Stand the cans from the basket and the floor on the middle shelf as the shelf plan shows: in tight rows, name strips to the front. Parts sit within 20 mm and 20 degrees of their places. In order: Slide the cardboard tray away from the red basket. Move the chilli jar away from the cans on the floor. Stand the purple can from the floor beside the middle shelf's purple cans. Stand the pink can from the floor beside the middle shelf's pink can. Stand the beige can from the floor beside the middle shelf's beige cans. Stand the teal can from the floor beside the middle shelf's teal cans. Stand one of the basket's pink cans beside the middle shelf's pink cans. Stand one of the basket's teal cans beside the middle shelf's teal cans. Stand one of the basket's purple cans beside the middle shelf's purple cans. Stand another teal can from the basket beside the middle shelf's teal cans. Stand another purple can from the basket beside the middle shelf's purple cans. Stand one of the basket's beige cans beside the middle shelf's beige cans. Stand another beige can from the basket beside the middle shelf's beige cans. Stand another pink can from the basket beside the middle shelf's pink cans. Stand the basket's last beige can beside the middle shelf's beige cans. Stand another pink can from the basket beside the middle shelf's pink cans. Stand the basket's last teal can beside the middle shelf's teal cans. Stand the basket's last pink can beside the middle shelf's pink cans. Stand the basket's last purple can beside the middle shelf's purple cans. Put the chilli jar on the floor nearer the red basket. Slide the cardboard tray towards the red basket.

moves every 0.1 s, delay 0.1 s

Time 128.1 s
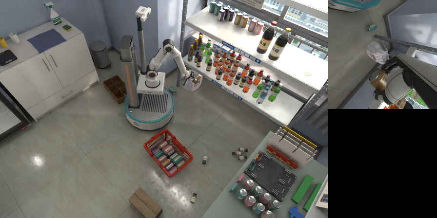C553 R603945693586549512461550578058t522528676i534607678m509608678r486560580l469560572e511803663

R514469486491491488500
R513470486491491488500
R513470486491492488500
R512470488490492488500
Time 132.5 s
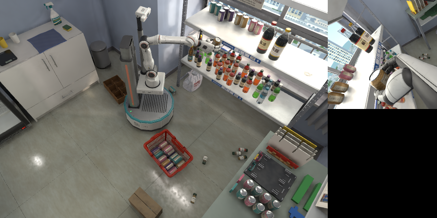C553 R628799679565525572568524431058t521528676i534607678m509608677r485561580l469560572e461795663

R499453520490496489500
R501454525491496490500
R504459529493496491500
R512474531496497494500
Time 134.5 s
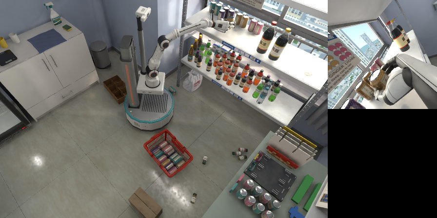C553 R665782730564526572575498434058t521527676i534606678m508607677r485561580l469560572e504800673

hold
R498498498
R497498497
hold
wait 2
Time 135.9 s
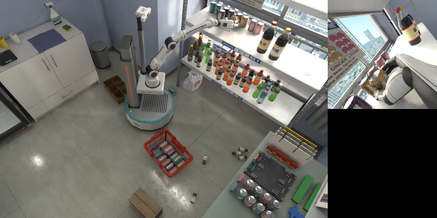C553 R679787745557527577580499441058t521527676i534606678m508607677r485561580l469560572e524812681

R513503513
R509504510501499500500
R505504506
R502504503500499499500
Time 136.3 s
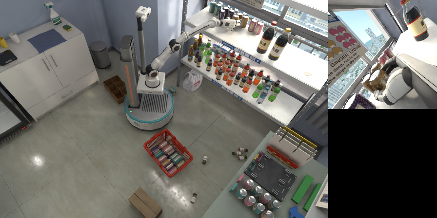C553 R684790750556527579582499442058t521527676i534606678m508607677r485561580l469560572e531819684

R501505502
R500504501
R499502500
hold
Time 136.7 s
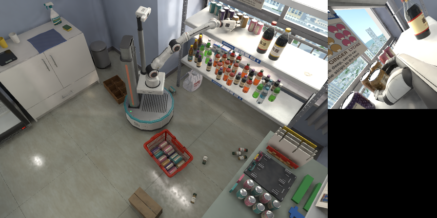C553 R685792751555526579582498443058t521527676i534606678m508607677r485561580l469560572e531819684

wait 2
Rt502524496i499489499m500487497
Rt501508499i500496500m500495499
Rt500499500i500501500m500501500
Rt500499500i500501500m500501500
Rt500499500i500502500m500502500
R498498498t500498500i500502500m500502500
R495498493t500494500i500506500m500506500r500499502l500499502
R490498486t500493500r501496505
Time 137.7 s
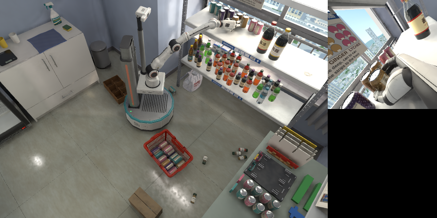C553 R684792751555526579582498443067t521523677i534611678m509612678r485560580l468560572e530818684

R486498480t500496500m500503500r500497509l501497507
R483496476r500500506l502496506
R478493469m500499500r500500504l501498507
R473488463500500501500r500500503l500501504
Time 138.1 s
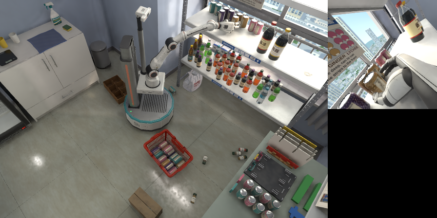C553 R677791740556526579582498443075t521519677i534614678m509615678r486558588l469555580e518808677

R470484458r500500503l500501504
R470483458r500500503
R469482458r500500503
R467481458l501499501
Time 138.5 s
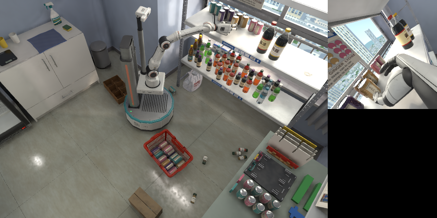C553 R664784722556525579582499442074t521519677i534614678m509614678r486557592l469556584e502799669

R465482460r500500502l501499501
R464483462
R463486463
R462489462t500497500i500503500m500503500
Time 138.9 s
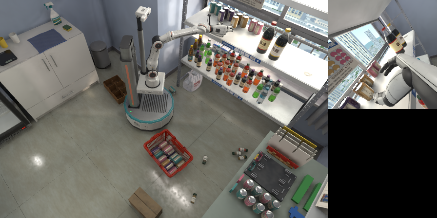C553 R648777705556525579582499442074t521519677i534614678m509614678r486557594l470555585e486795664

R462492463t500495500i500505500m500505500
R463495465
R468502474500499502500
R472509483501499503500
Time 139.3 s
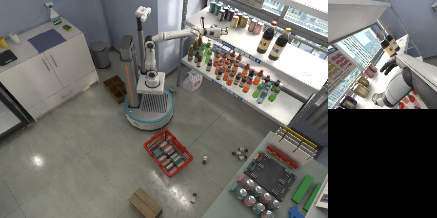C553 R632776691556526579582500442083t521514677i534619678m509619678r486557594l470555585e470795663

R476517490502499505500
R478523494503499506500
R482529498504499507500
R484533500505499509500
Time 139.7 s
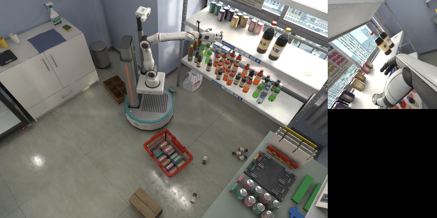C553 R623786688554525580582509443084t521514677i534619678m509619678r486557594l470555585e460796664

R487536501505499510500
R489538502505499510500
R491541504506500511500
R492541505506500512500
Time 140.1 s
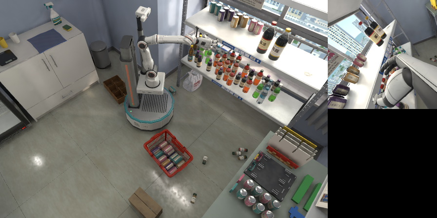C553 R617803689550525583579526444084t521514677i534619678m509619678r486557594l470555585e456796664

R493541506505500512500
R493543506505500512500
R493543507506501512500
R494544506506501513500
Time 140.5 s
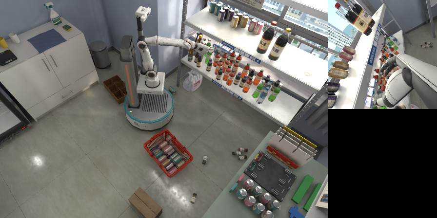C553 R614822692546525585572545447084t521514677i534619678m509619678r486557594l470555585e455796664

R494544507505501513500
R493544507504502513500
R492544508505502513500
R493545508505502514500
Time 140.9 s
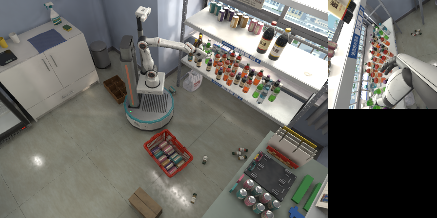C553 R611842696544527586560562450084t521514677i534619678m509619678r486557594l470555585e458796663

R493544507504502514500
R491544507504503514500
R490544507504503514500
R490544507503503514500
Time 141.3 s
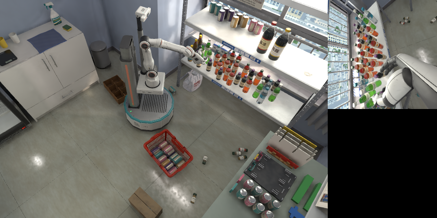C553 R608862699542529586543577453084t521514677i534619678m509619678r486557594l470555585e463795663

R489543507503503514500
R488542508503503514500
R488542507502504514500
R487541506501504514500
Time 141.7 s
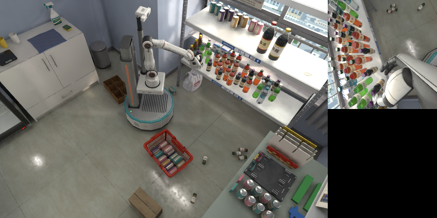C553 R603881703540534585523586455084t521514677i534619678m509619678r486557594l470555585e469795662

R486541506501504514500
R486540506501504513500
R484540505501504513500
R483538504500504514500
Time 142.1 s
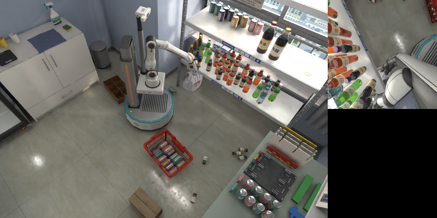C553 R597900705538540583502590456084t521514677i534619678m509619678r486557594l470555585e477795663

R482538504500505514500
R481538504500505514500
R480536503499505513500
R480535502499504513500
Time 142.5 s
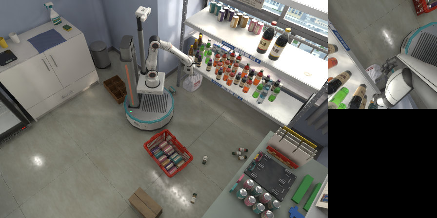C553 R588917707536547581480588457084t521514677i534619678m509619678r486557594l470555585e486795664

R478534501499504513500
R477532501498505513500
R476530500498505513500
R477525499498504511500
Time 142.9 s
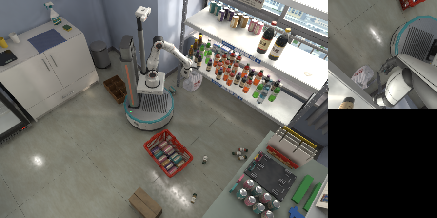C553 R579932708532555577460582458084t521514677i534619678m509619678r486557594l470555585e494797665

R481519499499503508500
R486512499499502506500
R492506499
hold
